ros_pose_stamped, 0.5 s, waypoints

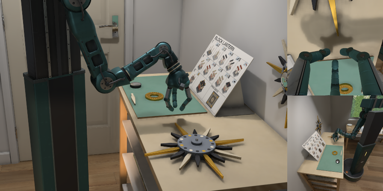R 248 365 73, 3 -1 -100, -88 -48 -2, 29, tips 0 -23 152, 20 11 153, -20 11 153. Base. Camera 1332 -668 742, -72 57 -39, 61 79 2
pose: {position: {x: 0.2478, y: 0.3648, z: 0.0731}, orientation: {x: -0.861, y: 0.508, z: -0.016, w: 0.002}}
gripper: {position: 0.0291}
thumb: {thumb_x: 0.0000, thumb_y: -0.0230, thumb_z: 0.1525}
index: {index_x: 0.0199, index_y: 0.0115, index_z: 0.1526}
middle: {middle_x: -0.0196, middle_y: 0.0113, middle_z: 0.1527}
base: {forward: 0.0000, left: 0.0000, turn_left: 0.000}

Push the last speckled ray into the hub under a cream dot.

pose: {position: {x: 0.0424, y: 0.3412, z: 0.0796}, orientation: {x: -0.956, y: 0.294, z: -0.008, w: -0.006}}
thumb: {thumb_x: 0.0000, thumb_y: -0.0233, thumb_z: 0.1525}
index: {index_x: 0.0195, index_y: 0.0112, index_z: 0.1519}
middle: {middle_x: -0.0194, middle_y: 0.0116, middle_z: 0.1528}
